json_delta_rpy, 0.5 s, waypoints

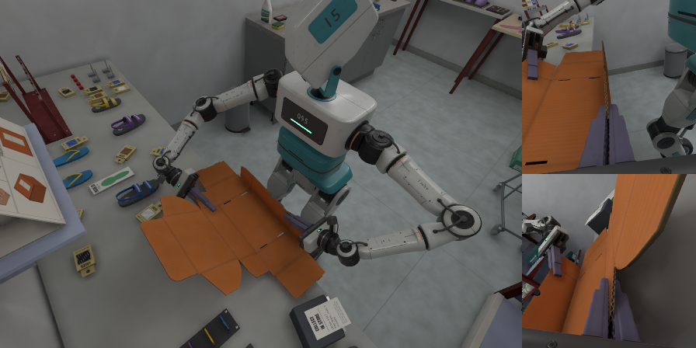R 520 -55 885, -20 94 -29, 61 -11 -79, 3. L 328 155 901, -3 -92 -39, -100 5 -4, 3. Base. Camera 777 431 1730, -47 -45 -76, -74 67 6

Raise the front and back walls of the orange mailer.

{"right": {"position": {"x": 33.1, "y": -18.4, "z": -18.4}, "rotation": {"roll": 2.5, "pitch": -27.1, "yaw": 2.0}, "grip": 0.00}, "left": {"position": {"x": 41.0, "y": -21.8, "z": -9.2}, "rotation": {"roll": 5.9, "pitch": -8.4, "yaw": 0.4}, "grip": 0.19}, "base": {"forward": 0.0, "left": -0.1, "turn_left": 0.0}}
